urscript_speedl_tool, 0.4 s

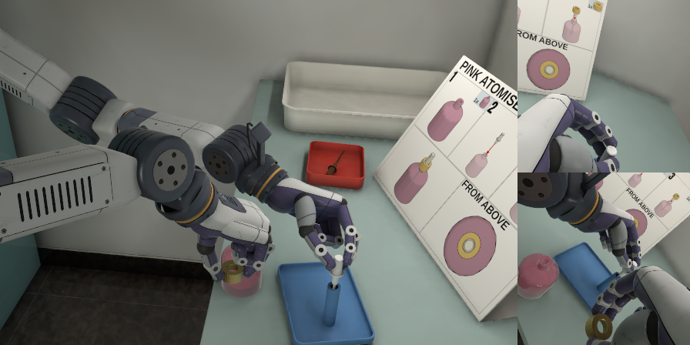R -14 507 558, 0 100 0, 89 0 46, 23, tips 14 27 124, 24 64 126, 6 66 125, -10 42 60, -22 40 55. L 131 524 602, 26 50 -83, -95 1 -30, 7, tips 15 -35 124, 23 -57 126, 6 -57 125, -10 -40 61, -21 -40 55. Camera 1449, 2 54 84, 100 -4 0

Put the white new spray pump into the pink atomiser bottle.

speedl(in_tool([0.000, 0.000, 0.000, 0.00, 0.00, 0.00]), a=5) # right
rq_move(235) # right
set_thumb([0.000, 0.000, 0.000]) # right
set_index([0.000, 0.000, 0.000]) # right
set_middle([0.000, 0.000, 0.000]) # right
set_ring([0.000, 0.000, 0.000]) # right
set_little([0.000, 0.000, 0.000]) # right
speedl(in_tool([0.104, 0.021, -0.087, -0.05, -0.01, 0.03]), a=5) # left
rq_move(255) # left
set_thumb([0.000, 0.000, 0.000]) # left
set_index([0.000, 0.000, 0.000]) # left
set_middle([0.000, 0.000, 0.000]) # left
set_ring([0.000, 0.000, -0.005]) # left
set_little([-0.001, 0.001, -0.004]) # left
